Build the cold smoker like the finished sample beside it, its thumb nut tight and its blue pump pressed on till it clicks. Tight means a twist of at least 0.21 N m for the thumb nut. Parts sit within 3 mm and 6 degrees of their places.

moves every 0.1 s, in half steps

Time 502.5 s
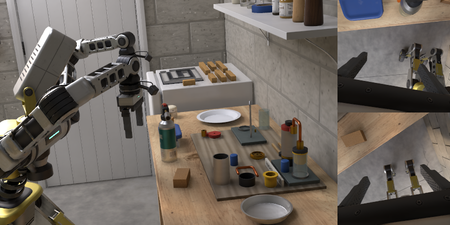C517 R461626618500600500478500403110e418584562 L451621722500600500478500403110e385580748

hold
R500496500 L500496500
R500486500e500486500 L500484500e500486500
R500470500e500468500 L500470500e500468500
R500456500e500458500 L500458500e500458500
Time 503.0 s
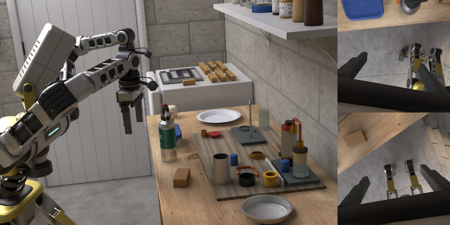C517 R461622618500600500478500403110e418581562 L451617722500600500478500402110e385577747

R500448500e499456502 L500450500e501456498
R500450500e499456502 L500448500e501456498
R500456500e500456500 L500454500e500456500
R500458500e500456500 L500458500e500456500
R500458500e500458500 L500460500e500458500
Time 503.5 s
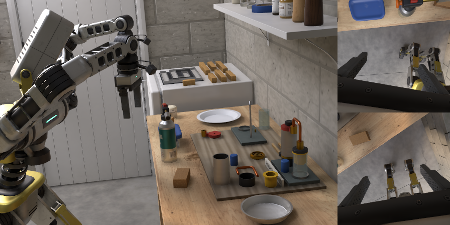C517 R462609618500600500478500403110e418569563 L451604722500600500478500403110e385565747

R500460500e500460500 L500462500e500460500
R500460500e500460500 L500460500e500460500
R500460500e500458500 L500458500e500458500
R500458500e500458500 L500458500e500458500
R500464500e501460498 L500464500e499460502
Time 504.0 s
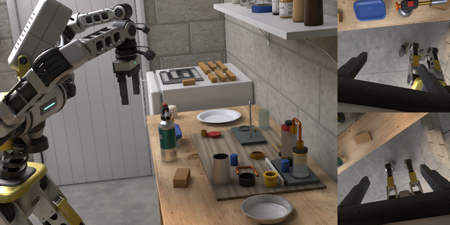C517 R461598618500600500478500403110e418558563 L451593722500600500478500403110e385554747

R500474500e501464496 L500474500e499464504
R500488500
hold
hold
hold
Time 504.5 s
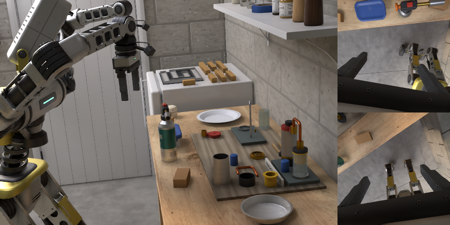C517 R462596618500600500478500403110e418553562 L451591722500600500478500402110e385550748

R500498500
hold
L499500502
L498502506498498499500
L496504511496494499500
L496508516496490499500
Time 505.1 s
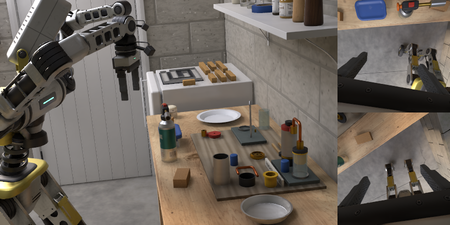C517 R462595618500600500478500403110e418553562 L450591724500600498481498402110e384551749

L494512519494488500500e490524520
L491516522494486500500e490534526
L490522526492484499500e487540527
L490526526489482500500e487544527
L490530524488480502500e489548528
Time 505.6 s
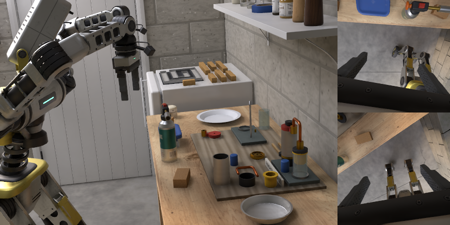C517 R461595618500600500478500403110e418553562 L448597730502600490495490401110e380560755

L494536521488480502500e493556529
L496540516488482502500e499562530
L499542508488484502500e504564527
L504544501488486504500e511568526
L509546495490486504500e522566522
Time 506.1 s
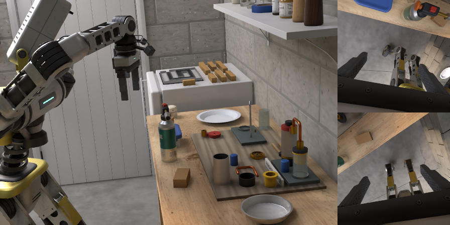C517 R461595618500600500478500403110e418553562 L448608733502598479511479403110e381576762

L514544486491488505500e529564518
L517540479494492504500e535560514
L520536471496496505500e541554510
L522530466499496504500e547548506
L526524463501496503500e551540503
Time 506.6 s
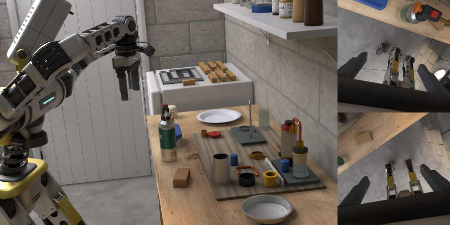C517 R462595618500600500478500403110e418553562 L453618726500597475518476405110e391592766

L526518463504498500500e555528498
L526512463509500499500e553520496
L526506463510500497500e554512494
L525502465512498496500
L523496468512498496500
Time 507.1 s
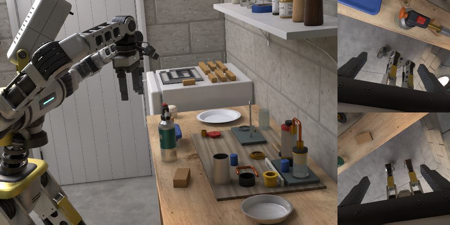C517 R462595618500600500478500403110e418553562 L460620716502599485519485403110e405597764

L522492472513498494500e545494486
Re500496500 L520490476514498493500e537486489
L514490480514498493500e529484488
L516486483514498493500e529480486
L514486486514498493500e523482490
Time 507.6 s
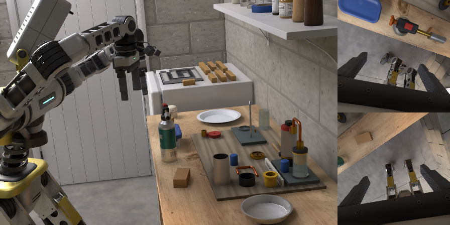C517 R462595618500600500478500403110e418553562 L464617710508600497520495402110e415593761

L510490491511498494500e516484491
L507492494507498494500
L504494495503498497500
L503496497503498499500
hold
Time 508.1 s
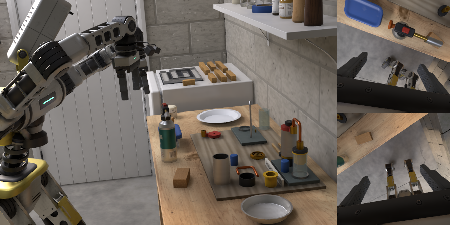C517 R462595618500600500478500403110e418553562 L466616709511599503522500402110e418591759

L500500500
hold
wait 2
B500500506
B500500517
B500500529
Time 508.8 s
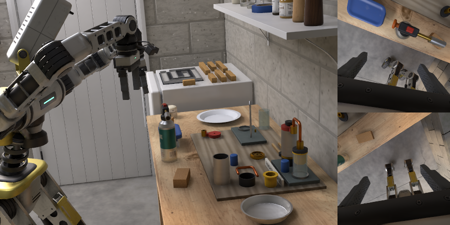C517 R462595621500600500481500402110e420553563 L463616712511599503525500403110e416591760

L499500502 B500500540
R499500502 B500500551
L499500502 B500500560
R501500503 B500500567
L499500502 B500500572
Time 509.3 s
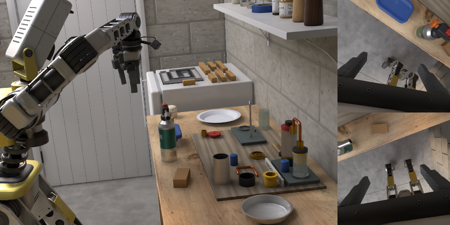C517 R464595643500600500502500400110e434553576 L446616732510599505545500411110e391591768

B500500576
B500500578
B500500579
B500500577
B500500572
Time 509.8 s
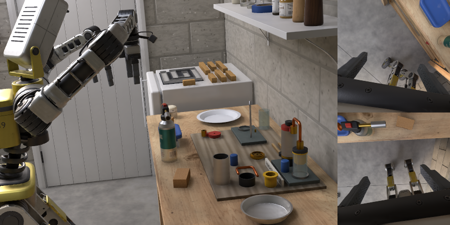C517 R459595672500600500530500405110e449553599 L416616752508599508569500427110e353591771

B500500566
B500500560
B500500551
B500500540
B500500529
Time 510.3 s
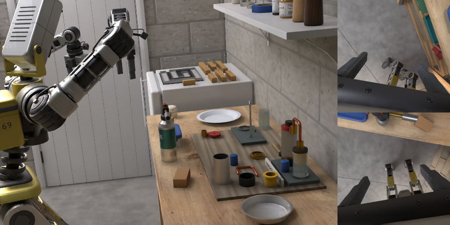C517 R451595690500600500548500412110e456553618 L393616760507599509581500442110e326591766

R501500497 L502500499 B500500518
L502500499 B502500507
L504500498 B510500500
B523500499
B538500499
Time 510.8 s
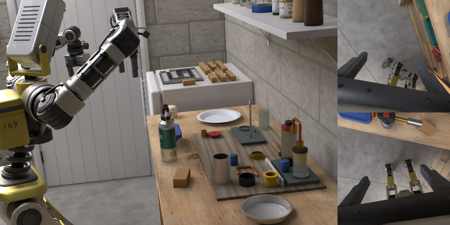C517 R455595694500600500550500413110e460553623 L397615764507599510583500444110e326591767

B550500500
B557500500
B560500500
B558500499
B553500500
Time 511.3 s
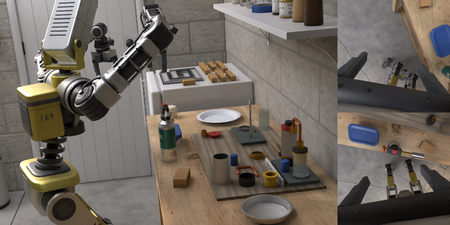C517 R482595709500600500550500413110e486553637 L424616779506599509582500443110e352591782

B543500500
L497498499 B530500500
B515500500
R496498497 B504500496
B499500487
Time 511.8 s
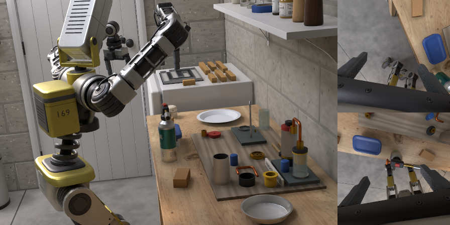C517 R492595714500600500549500413110e498553644 L434616784506599509582500443110e365591789

B498500474
B500500461
R502500499 L502500499 B501500450
R501500497 B501500440
R501500497 L502500499500502500500 B500500433
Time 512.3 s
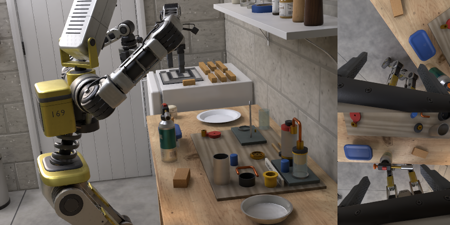C517 R499595698500600500533500406110e493553629 L454616777508599508571500429110e384591793

L502500499 B500500427
L502500499 B500500424
B500500423
B500500425
B500500429
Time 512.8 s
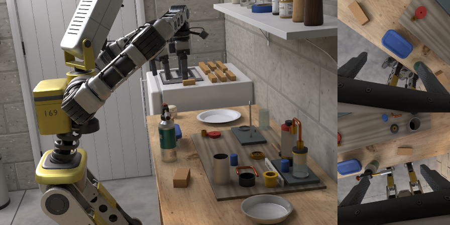C517 R505595670500600500506500400110e480553606 L484616758510599505548500412110e421590794

R500500500 B500500435
B500500443
B500500453
L499500502 B500500464
R501500503 B500500477
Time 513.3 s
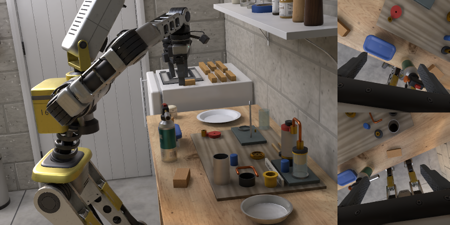C517 R504595652500600500487500401110e467553592 L500616743511599504531500405110e447590788

L499500502 B500500490
L498500504 B500500498
R499500502 L499500502500498500500 B500500499
B500500496
B500500494
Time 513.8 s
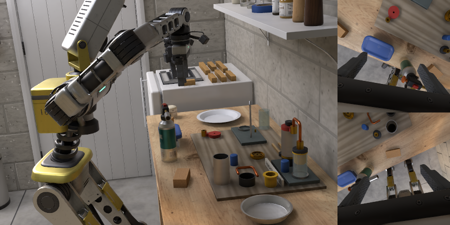C517 R504595650500600500486500401110e466553591 L501615741511599503530500405110e449591787

B500500492
B500500491
B500500490
B500500488
B500500487
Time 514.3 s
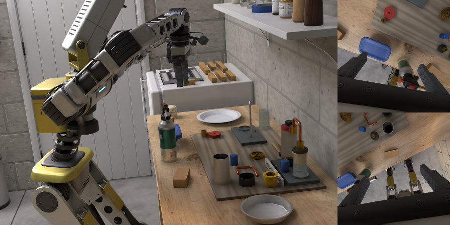C517 R504595647500600500482500402110e463553589 L504616737511599503527500404110e454591785

B500500486
B500500485
B500500484
B500500483
B500500483
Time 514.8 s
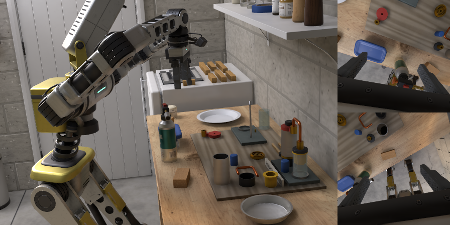C517 R502595641500600500476500403110e459553586 L508616731511599502521500402110e460591782

B500500482
B500500482
B500500482
B500500483
B500500483
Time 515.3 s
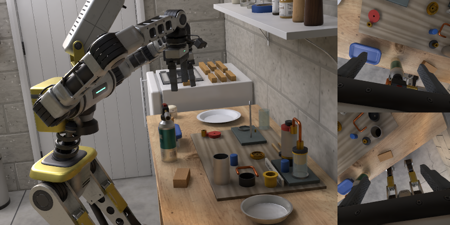C517 R501595634500600500470500405110e454553582 L512616724511599502514500401110e468591778

B500500483
B500500484
B500500485
B500500486
B500500486
